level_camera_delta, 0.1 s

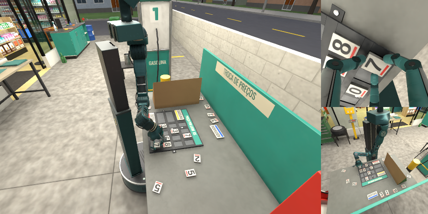R -48 792 638, 0 100 0, -99 0 -15, 44, tips 0 -30 152, 26 15 152, -26 15 152. Base. Camera 819, -1 60 80, 100 2 0

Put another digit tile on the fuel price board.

R500506500500501500485t500503499i494498498m505498498 B500500500
